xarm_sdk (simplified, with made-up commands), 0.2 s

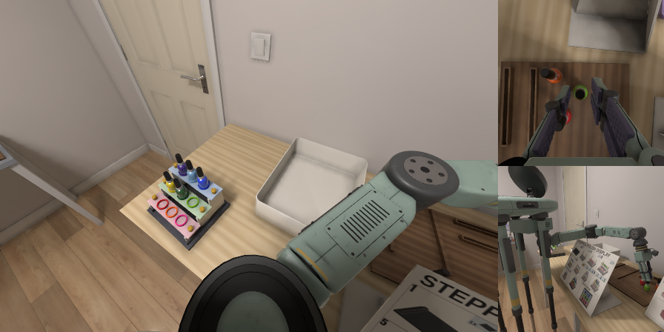R 312 -719 902, -15 -35 -93, -92 39 0, 31. Base. Camera 236 4 1348, 69 3 -73, 5 -100 0
arm.set_servo_cartesian([312.3, -719.0, 902.2, -179.9, -22.2, -113.3])
arm.set_gripper_position(222)
base.move(0.0, 0.0, 0.0)

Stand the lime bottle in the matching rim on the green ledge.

arm.set_servo_cartesian([313.3, -718.9, 886.2, -179.9, -22.2, -113.3])
base.move(0.2, 0.2, 0.0)
